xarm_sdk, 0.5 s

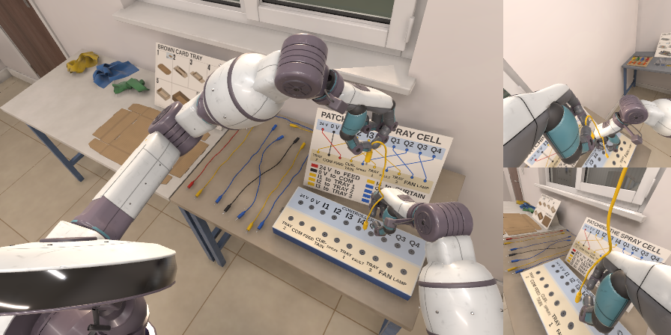R 680 -230 197, -17 28 -94, 87 50 -1, 4, tips 24 41 133, 27 76 135, 9 54 93. L 658 -186 515, -13 -23 -97, -87 50 0, 0, tips 25 -46 134, 28 -65 136, 9 -56 79. Base. Camera 165 -299 1084, 46 43 -78, 54 -83 -14
right.set_servo_cartesian([680.5, -229.7, 197.2, -179.5, -19.2, 119.6])
right.set_gripper_position(26)
right.move_thumb(24.1, 41.1, 133.0)
right.move_index(26.6, 76.1, 135.2)
right.move_middle(8.6, 54.1, 92.9)
left.set_servo_cartesian([657.8, -186.5, 514.6, 180.0, -15.1, -119.8])
left.set_gripper_position(0)
left.move_thumb(24.6, -45.6, 133.7)
left.move_index(27.7, -65.0, 135.9)
left.move_middle(8.8, -56.3, 78.7)
base.move(0.0, 0.0, 0.0)

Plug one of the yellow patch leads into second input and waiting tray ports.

right.set_servo_cartesian([670.5, -213.5, 197.6, -179.5, -19.2, 119.6])
right.set_gripper_position(0)
right.move_thumb(24.2, 46.5, 133.0)
right.move_index(27.6, 66.7, 135.3)
right.move_middle(8.6, 54.2, 93.0)
left.set_servo_cartesian([657.4, -186.5, 515.0, 180.0, -15.1, -119.8])
left.set_gripper_position(2)
left.move_thumb(24.4, -50.5, 131.6)
left.move_index(28.7, -59.6, 132.4)
left.move_middle(8.8, -56.4, 78.8)
base.move(-0.2, 0.0, 0.0)
